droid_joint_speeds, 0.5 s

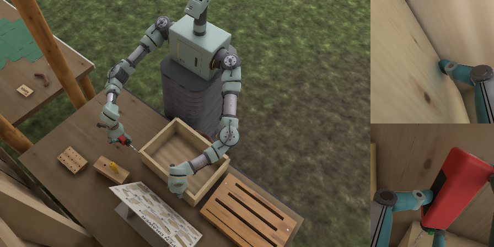R joints 67 11 -61 65 101 -123 -87, 601 -86 844, 2 1 -100, -99 10 -2, 80, tips 0 -6 138, 63 41 147, -46 44 150. L joints 71 38 -76 60 107 -101 50, 603 341 809, 0 0 -100, -100 4 0, 7, tips 0 17 146, 5 -7 142, -4 -7 142. Torso joints 352. Base. Camera 911 605 2141, -41 -31 -86, -63 78 2

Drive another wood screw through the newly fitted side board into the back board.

[0.00, -0.01, 0.00, -0.01, 0.00, 0.00, 0.00, 0.54, 0.000, 0.000, 0.000, 0.000, 0.000, 0.000, 0.000, 0.000, 0.000, 0.00, 0.00, 0.00, 0.00, 0.00, 0.00, 0.00, 0.65, 0.000, 0.000, 0.000, 0.000, 0.000, 0.000, 0.000, 0.000, 0.000, 0.000, 0.000, 0.000, 0.000]
